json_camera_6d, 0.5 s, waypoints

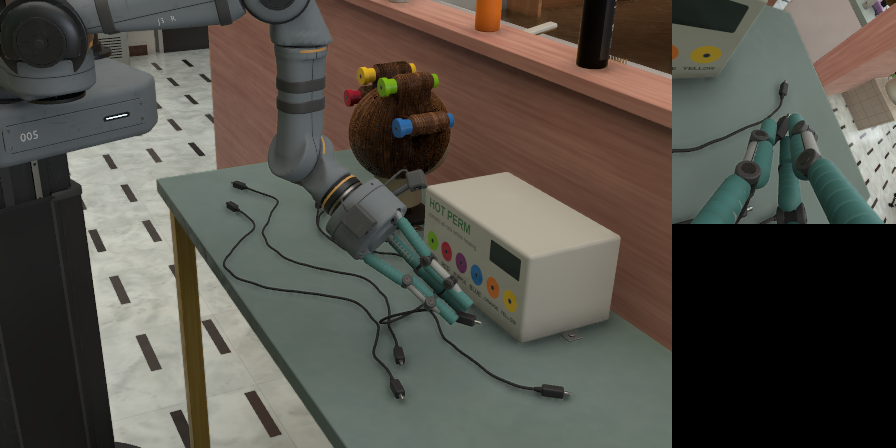R 158 109 1124, 70 69 -20, 45 -64 -63, 16. Base. Camera 659, 0 -91 -42
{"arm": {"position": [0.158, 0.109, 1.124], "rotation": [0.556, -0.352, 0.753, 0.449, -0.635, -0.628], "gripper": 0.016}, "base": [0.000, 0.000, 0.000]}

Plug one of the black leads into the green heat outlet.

{"arm": {"position": [0.109, 0.052, 1.244], "rotation": [0.020, -0.420, 0.908, 0.544, -0.757, -0.362], "gripper": 0.000}, "base": [0.000, 0.000, 0.000]}
